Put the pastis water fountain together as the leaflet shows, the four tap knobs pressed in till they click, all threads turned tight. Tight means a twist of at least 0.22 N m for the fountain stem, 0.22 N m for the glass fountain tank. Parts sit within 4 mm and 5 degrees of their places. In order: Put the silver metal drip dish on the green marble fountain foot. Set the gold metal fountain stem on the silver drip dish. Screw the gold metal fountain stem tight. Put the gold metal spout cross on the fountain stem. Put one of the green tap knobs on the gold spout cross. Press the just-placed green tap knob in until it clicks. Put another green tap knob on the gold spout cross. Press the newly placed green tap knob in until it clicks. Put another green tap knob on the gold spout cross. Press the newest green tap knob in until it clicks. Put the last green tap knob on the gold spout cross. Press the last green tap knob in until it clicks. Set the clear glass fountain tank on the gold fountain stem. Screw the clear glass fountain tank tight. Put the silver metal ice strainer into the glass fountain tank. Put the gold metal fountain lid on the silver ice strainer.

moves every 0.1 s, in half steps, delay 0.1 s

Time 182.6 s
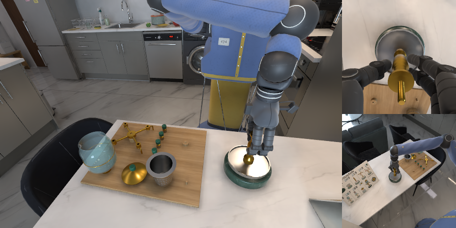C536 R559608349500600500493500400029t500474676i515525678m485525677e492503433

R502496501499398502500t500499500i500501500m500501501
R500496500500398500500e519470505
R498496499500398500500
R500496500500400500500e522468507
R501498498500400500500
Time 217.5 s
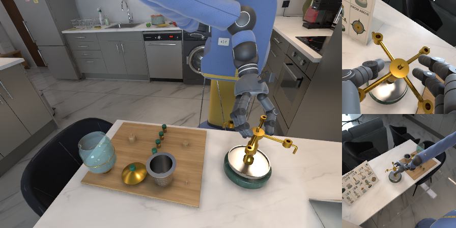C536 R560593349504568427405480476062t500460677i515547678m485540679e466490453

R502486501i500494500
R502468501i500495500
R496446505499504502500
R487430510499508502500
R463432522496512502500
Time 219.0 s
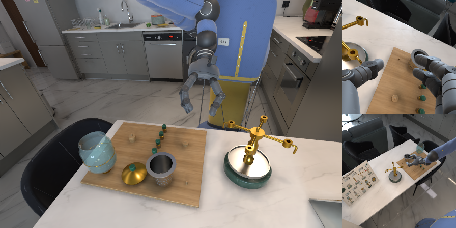C536 R516585370483564425403475501059t500459677i515540678m485540678e444482479

R422552538503510502500e450540535
R425558538500510503500e451546533
R428562537500510503500e451550533
R432566536500510503500e452556529
R436570534500510503500e455560526
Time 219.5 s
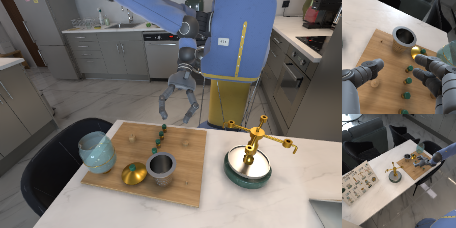C536 R494600381475565428404473509059t500459677i515540678m485540678e431493488

R445566528500508503500e463554522
R457558522499506502500e471548518
R475538516499506502500e481532511
R492514507
R502500501
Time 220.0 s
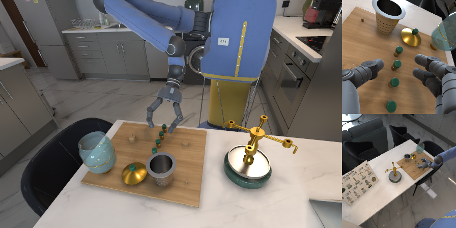C536 R480617387469564430405472515059t500459677i515540678m485540678e423505493

hold
hold
R494516485t500505500i500495500m500495500
R488534470t500512500i500488500m500488500
R489542469t500506499i500495499m500495499
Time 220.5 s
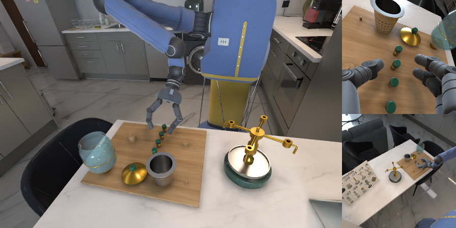C536 R479618386469564430406471516057t500460677i515539678m485539678e423506492

R493538477t500502500i500498500m500498500
R497530488500498500500t500502500i500499500m500498500
R499522494t500512497i500491498m500491498
R501510498t500503500i500497500m500497500
Rt500504499i500496499m500496499
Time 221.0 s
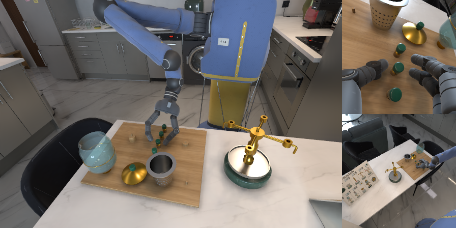C536 R476629381469564430405471515038t500470676i515531678m485530678e421515490

R503496500t500510497i500492498m500492498
Rt500501500i500499500m500499500
Rt500505500i500496500m500496500
Rt500493503i500504502m500504502
Rt500494502
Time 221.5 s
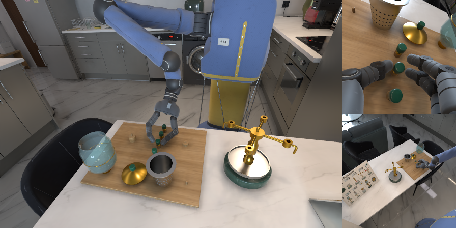C536 R476629380469564430405471515025t500477675i515524677m485524677e421515490

hold
Rt500508500m500491500
Rt500510500m500492501
Rm500491501
Rm500492500
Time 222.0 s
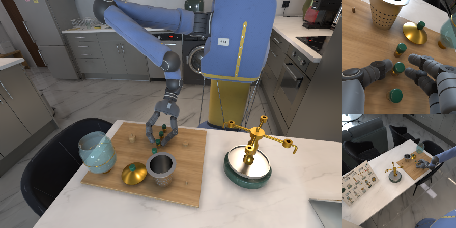C536 R476629380469564430405471515023t500478677i515527678m485521678e421515490

Rt500503500m500489499
Rt500504499m500488497
Rt500506499m500488497
Rt500508498
Rt500510497
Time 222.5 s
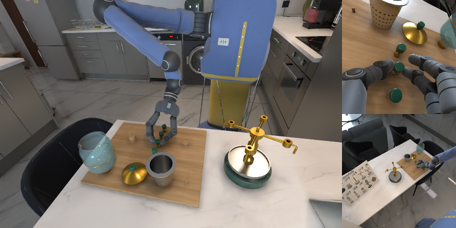C536 R476629380469564430405471515020t500480677i515527678m485516680e421515490

Rt500511496
hold
hold
R506476499500498500500e498488509
R513450493500496500500e499472514
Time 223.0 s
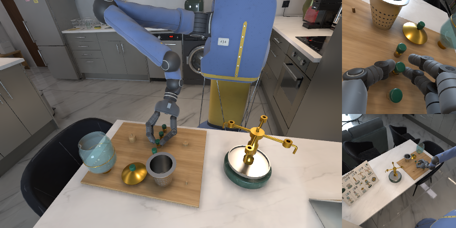C536 R476629380469564430405471515018t500482677i515527678m485517681e421515490

R536434477500490500500e506470505
R558432461500484500500e516468492
R571432451500484500500
R572434450500486500500
R572438450500488500500
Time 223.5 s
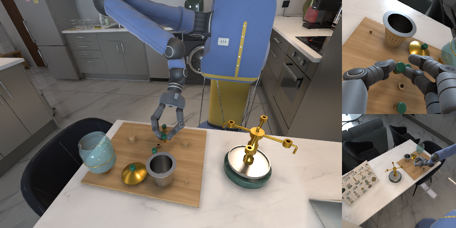C536 R487614372476564427404471506018t500483677i515527678m485518681e426505487

R575440449500488500500e539468462
R576440448500490500500e544466460
R576440448499490502500e544472460
R576444448499490502500e542476462
R576446448500490500500e544478463
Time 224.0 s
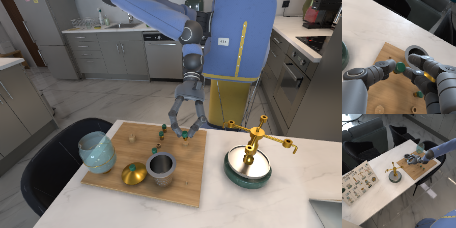C536 R507598358484564425404471496017t500483677i515527678m485518681e438495476

R579446447498490499500e545482462
R580450446498490499500e545484462
R581452444500490500500
R581456444500488500500
R583462443499488502500
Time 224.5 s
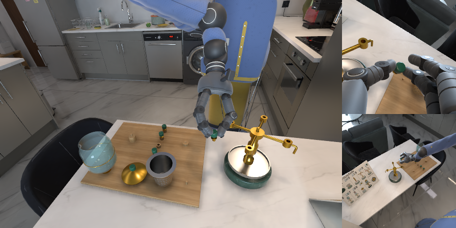C536 R527585343491565424405471487017t500483677i515527678m485518681e452489465

R579468445497488500500
R574478451498488499500e543502465
R558486461498490499500e534504473
R533492480e518508484
R511496496e499510494
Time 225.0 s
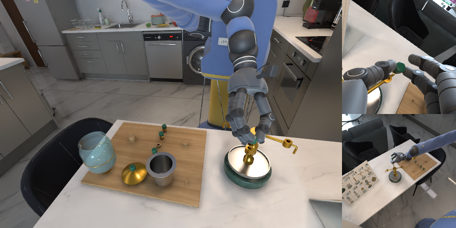C536 R547578328498565424407471477017t500484676i515527678m485518681e465487455

Re494510498
hold
hold
hold
R501502518502496507500
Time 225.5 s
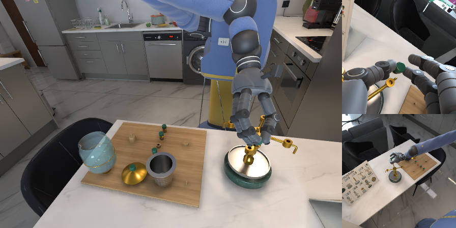C536 R548578328499564423407471477016t500484676i515527678m485518681e466488454

R500508536503492510500
R499512530502494507500
R502516514
R503512502
hold
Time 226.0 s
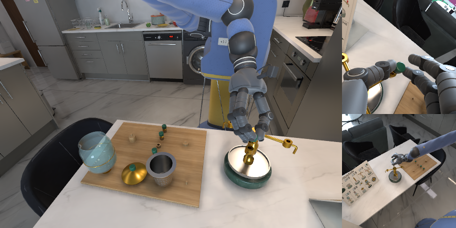C536 R548581333499565424409467473016t500484676i515527678m485518681e465487455

hold
hold
hold
hold
R503500502
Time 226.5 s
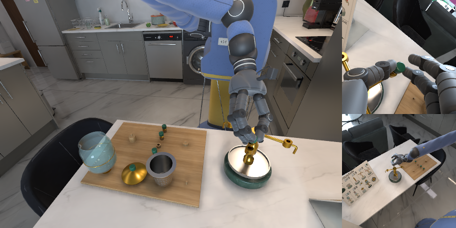C536 R548582333499565424409467473016t500484676i515527678m485517681e465487455

R503502502
R502504501
R503506500
R504508501
R503508502
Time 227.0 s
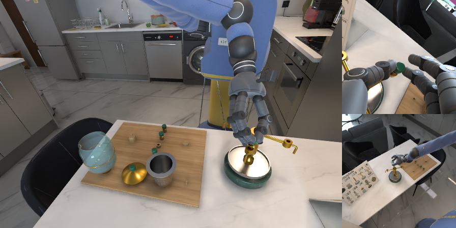C536 R548583333499565424409467473015t500485676i515527678m485517681e464488455

R503508502
R502506501
R503506500
R502504501
R502504501501500498500
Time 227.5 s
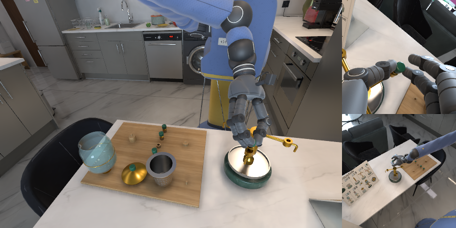C536 R548586333499565424409467473015t500485676i515527678m485517681e464490454

R503498502500500500500
hold
hold
hold
hold
